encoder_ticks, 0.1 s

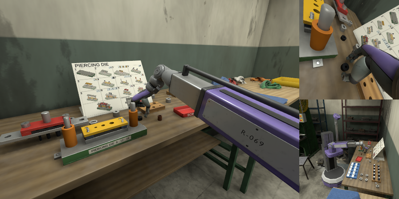R joints -38 101 127 27 -77 -49, 509 481 29, 1 -1 -100, 5 100 -1, 44, tips 15 17 122, 24 77 123, 6 76 123, -9 31 78, -18 32 70. Torso joints 471. Base. Camera -104 337 323, 93 14 -33, 15 -99 0
1612,3202,127,2358,1175,1485,44,15,17,122,24,77,123,6,76,123,-9,31,78,-18,32,70,471,0,0,2048

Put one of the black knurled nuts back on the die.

1612,3195,126,2359,1181,1481,42,15,19,122,24,75,123,6,75,123,-9,31,77,-18,33,71,471,0,0,2048
